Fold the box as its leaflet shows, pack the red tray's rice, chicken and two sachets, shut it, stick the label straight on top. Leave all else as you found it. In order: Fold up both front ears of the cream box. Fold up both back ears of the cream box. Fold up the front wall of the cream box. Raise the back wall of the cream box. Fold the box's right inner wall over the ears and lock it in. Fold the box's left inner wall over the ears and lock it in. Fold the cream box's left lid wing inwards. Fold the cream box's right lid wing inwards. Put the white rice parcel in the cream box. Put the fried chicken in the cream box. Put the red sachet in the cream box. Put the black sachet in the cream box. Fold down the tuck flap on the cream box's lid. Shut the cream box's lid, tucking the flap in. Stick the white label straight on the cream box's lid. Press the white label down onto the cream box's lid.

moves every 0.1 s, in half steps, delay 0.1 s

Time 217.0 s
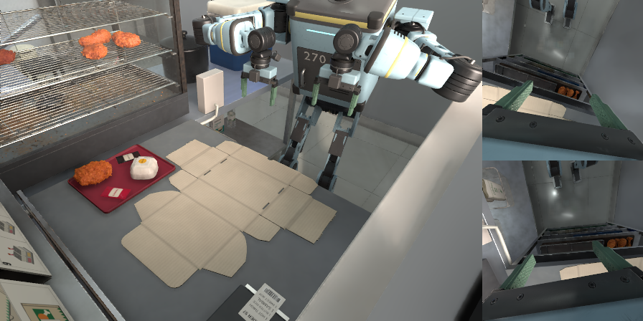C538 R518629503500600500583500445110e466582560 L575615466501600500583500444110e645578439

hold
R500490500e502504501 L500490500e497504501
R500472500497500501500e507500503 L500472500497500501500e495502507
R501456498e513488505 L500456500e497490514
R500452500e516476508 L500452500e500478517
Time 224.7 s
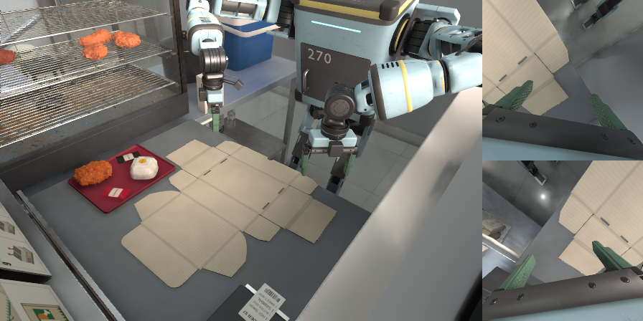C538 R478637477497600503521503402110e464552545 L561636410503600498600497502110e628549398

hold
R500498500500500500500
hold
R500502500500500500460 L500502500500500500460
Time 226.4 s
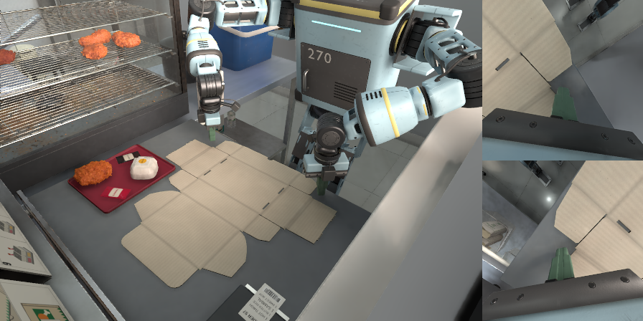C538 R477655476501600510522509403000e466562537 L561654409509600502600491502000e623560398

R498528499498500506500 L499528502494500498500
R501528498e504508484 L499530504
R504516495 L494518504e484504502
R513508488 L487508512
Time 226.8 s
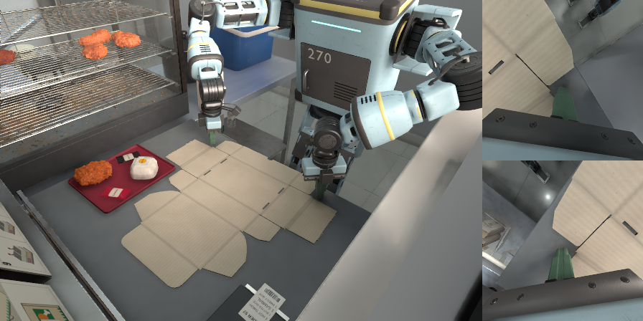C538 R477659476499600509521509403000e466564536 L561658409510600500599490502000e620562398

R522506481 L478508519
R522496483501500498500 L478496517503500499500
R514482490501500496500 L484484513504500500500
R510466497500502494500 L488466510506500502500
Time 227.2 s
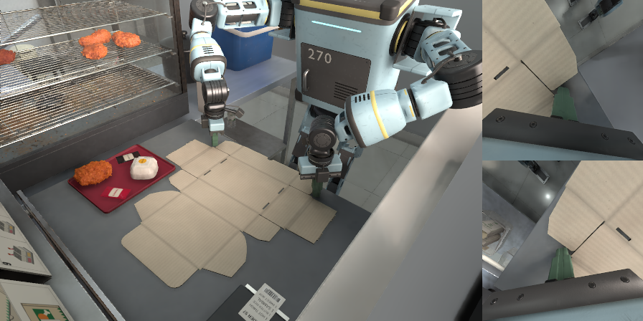C538 R480659474498599510521510403000e467564532 L558658411511599500599489502000e617562399

R516456498497502492500 L485456518507502505500
R522458498495500492500 L479458526508502507500
R520466497497500490500 L479466526508500507500
R500490511 L500488506
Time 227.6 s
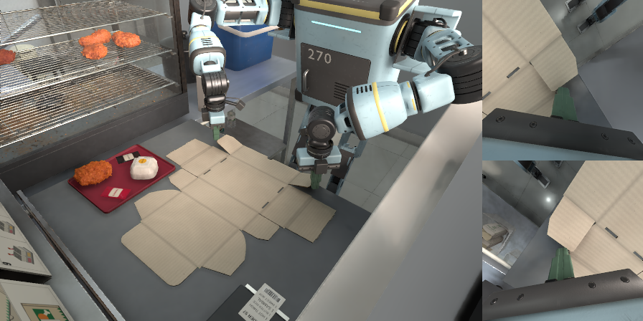C538 R482651474501600509520509402000e466560535 L557651413510599503599490502000e618559399

R476518523498500495500 L523518485505500504500
R472544523490502492500 L527544480507500509500
R485554511485502488500 L515552489509500516500
R505538498489500489500 L499538504508500514500e516522498
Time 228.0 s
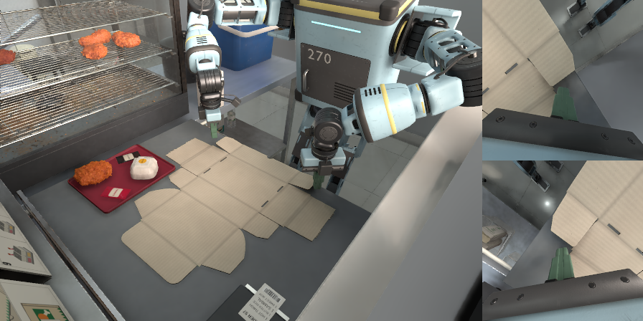C538 R479654477506600506520505402000e464562541 L559653412505600507600495502000e623561398

R516510487493500491500 L484510513505498508500
R522482483493502485500 L476484517513498511500
R523470485490504475500 L478470517522498515500
R532462478488502470500 L470460523527496519500
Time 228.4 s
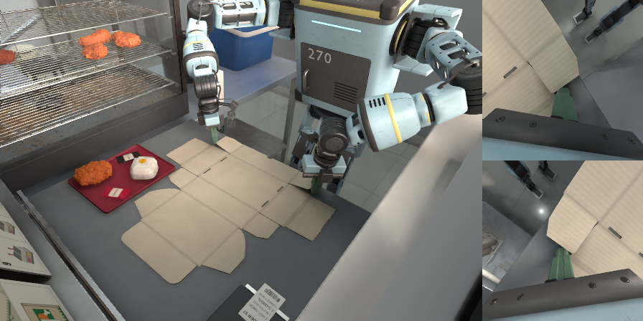C538 R481657476515599499519496402000e464566543 L557657414497599514600503503000e626564397

R541466471491502469500 L460464532528496517500
R551476462495502473500e505508482 L451474539525498512500
R549482461499502480500e506504472 L452482537519498507500
R532478472498502489500e505496482 L467480524511498504500
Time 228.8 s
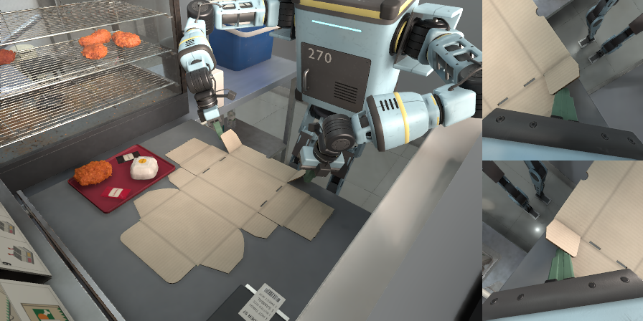C538 R488650470535593493515487402000e464568545 L550649420486594532599512507000e629566397

R519484488 L484484515
R524494483 L478494519
R533508474502500501500 L466508528498500499500
R537520469506498507500 L461520530495502492500
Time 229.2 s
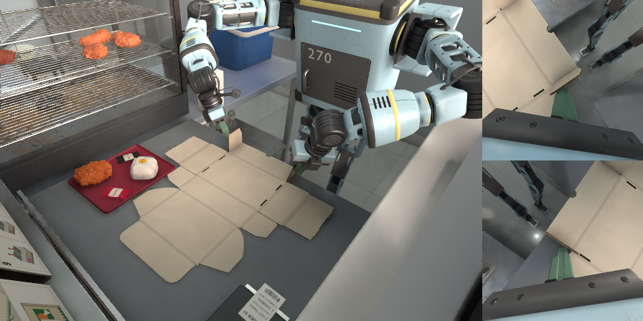C538 R494647466539592492513486402000e465567541 L544646424484592536599514508000e625567397

R535526470510496512500 L464526527490504488500
R531534475510496514500 L470536523490504488500
R522540481507498509500 L478542517493502491500e445510520
R514540486 L487542512496500494500
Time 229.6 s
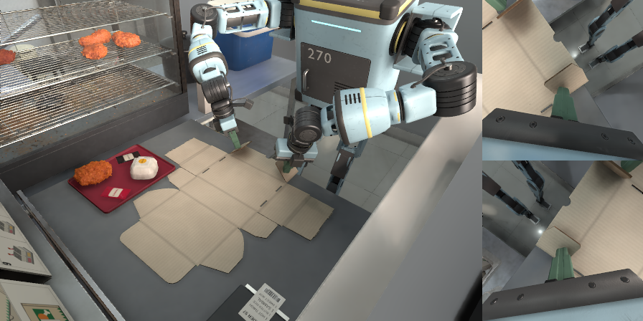C538 R501652459533595498516493402000e469568529 L537651430492595531600507505000e611568401

R507536492 L492536505
R503522497499500502500 L497522503
hold
hold
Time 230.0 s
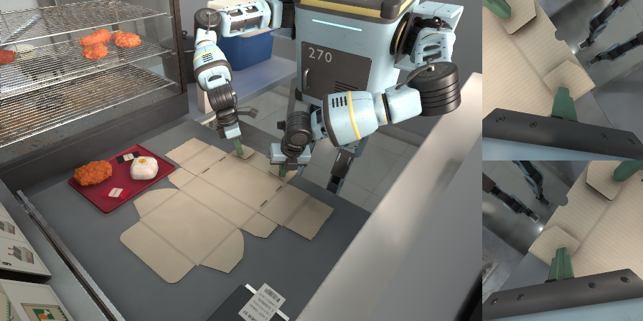C538 R503657458530595499517494402000e471571525 L535656432494596529600505505000e606570403

hold
hold
R503514499501498498500 L497512503500502500500
R501478496501486503500 L496476500497514497500
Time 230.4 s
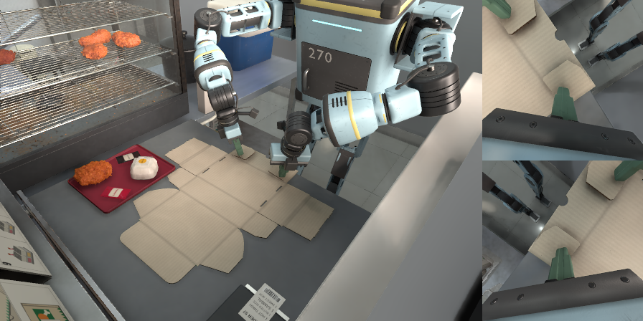C538 R503657458530595500517495402000e471571525 L535656432494596529600505505000e606570403

R501434496503474510500e502450488 L494434500493526495500
R500396496504470512500e507426488 L494396498489530496500
R502398501504472512500e511432489 L500398500490528494500
R500438500503482508500 L499436502493518495500
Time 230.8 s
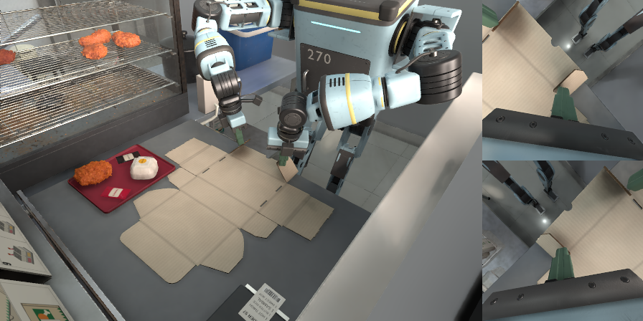C538 R503642457523597507534499406000e472562523 L534642431502597523599501487000e604562403

R497482501
hold
L499500497
hold
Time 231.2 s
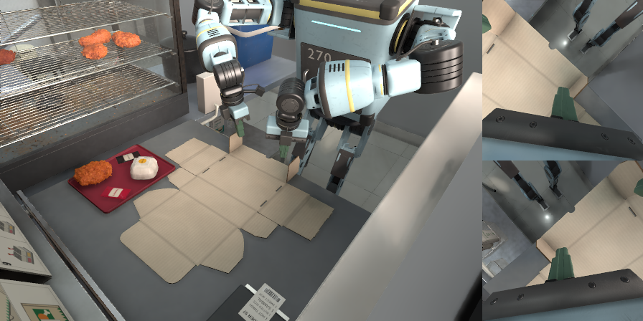C538 R503637457520598509539501408000e473557522 L534637431505598521598499482000e603557405

hold
hold
hold
R447502493495504507500 L503502448493496502500
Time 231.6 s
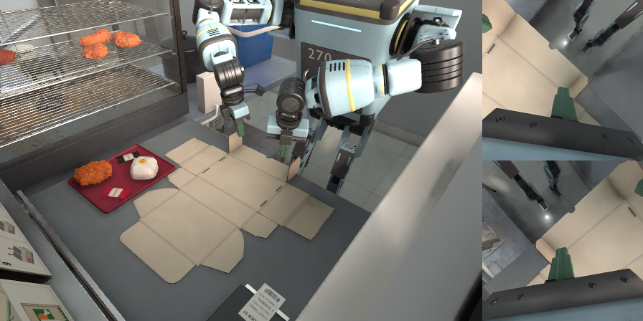C538 R503637457520598509539501408000e473557522 L534636431505598521598499482000e603557405

R394502485492510516500 L506500395484490502500
R371504479491514518500 L504504371480486503500
R373510473491514518500 L499512373479486505500
R375520467492514521500 L494520376479488505500e498508499
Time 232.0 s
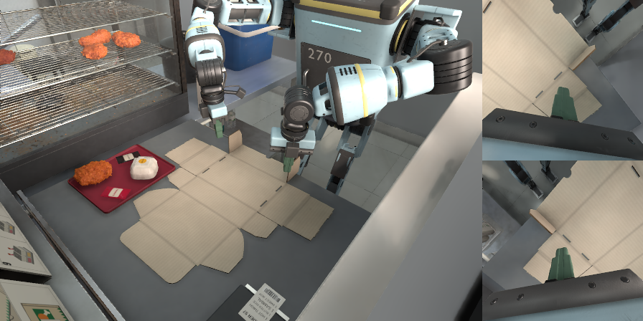C538 R482638454511599503532499405000e471557525 L535637410501599510599500490000e607557403

R380528461492512521500 L487526377477488504500e483514504
R385532454490512520500 L484532380477488504500e475526510
R390536456491512518500 L485538387480488503500e470536512
R421542466497508514500 L486542418487492499500
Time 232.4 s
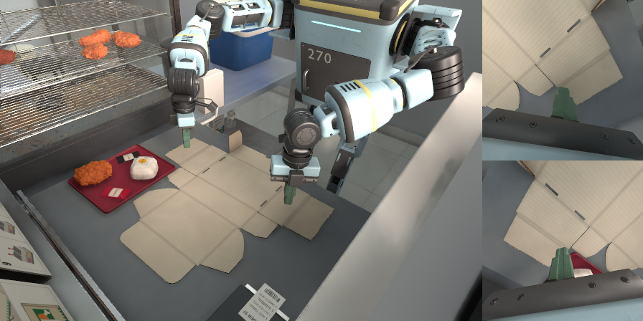C538 R456644445496600496523497403000e473563520 L532643384498600495600502499000e604560404

R457558479504504506500 L492558454495496496500
R475550482 L491550473500498496500
R488532491 L496530488
hold
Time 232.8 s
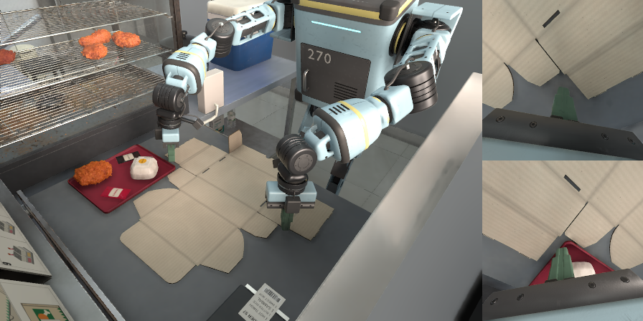C538 R447654441493600498520499402000e482575509 L530653374501600492600500502000e596570408

hold
R502500501502500501500
hold
hold
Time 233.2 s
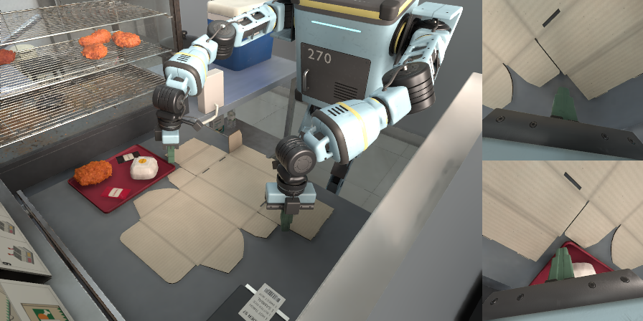C538 R447654441492600498520500402000e483576508 L530653374500600492600500502000e596571409

R497522501502502501500 L496518499499500497500
R496538500506502502500 L494534500500500494500
R501538498504500500500 L495536502
R505528493 L491520501
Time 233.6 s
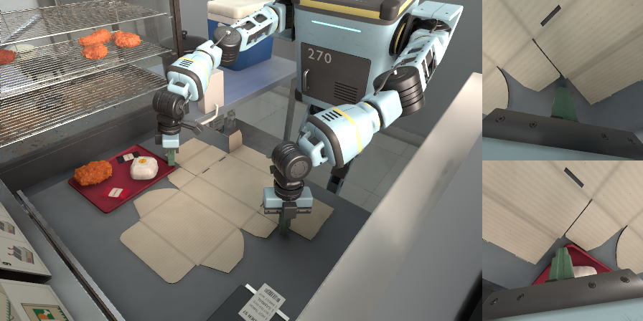C538 R446657441491600501520502402000e488580504 L529657375503600492600497502000e592575411

R514530486e531524480 L483512506
R523528479e528518483 L473506513
R526518478498500499500 L476494512499500502500
R521506484497498501500 L487482506499500504500
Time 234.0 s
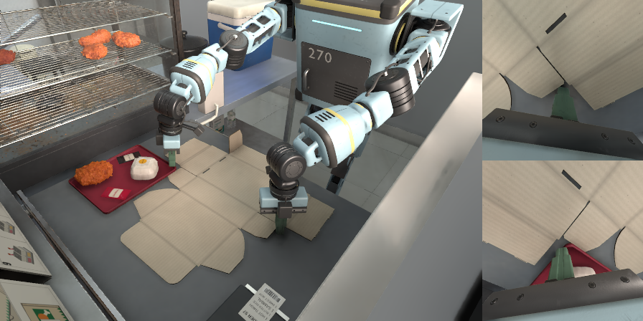C538 R447657440491600501519503402000e493582501 L527658376504600491600496502000e589578414

R537494482494498498500 L499470502500502506500
R555482478493500495500 L516466502502502507500
R555470485494502498500 L531466497502502507500
R554468486494502498500 L536470496502502505500
